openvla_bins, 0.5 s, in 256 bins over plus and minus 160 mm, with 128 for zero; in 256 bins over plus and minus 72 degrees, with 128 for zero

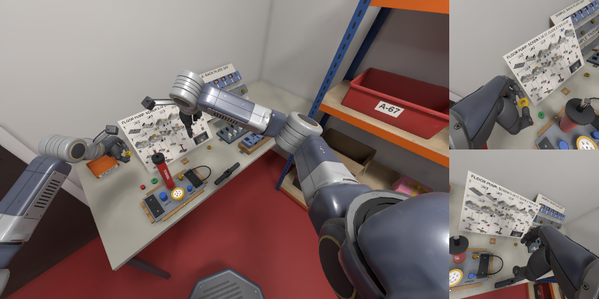R -130 -80 615, 0 67 74, -24 -72 65, 55, tips 15 12 125, 24 81 126, 6 82 125, -10 40 66, -21 39 59. L -371 23 647, 31 53 79, 44 66 -61, 9, tips 17 -30 107, 18 -63 108, 6 -45 65, -10 -42 58, -22 -41 52. Base. Camera 1498, 0 -67 -74

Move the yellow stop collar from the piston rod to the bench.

88 142 117 128 152 153 145 128 128 128 128 128 128 128 128 128 128 128 128 128 128 128 89 183 190 128 123 122 0 128 128 128 128 129 128 128 128 128 128 128 128 128 128 127 128 128 128
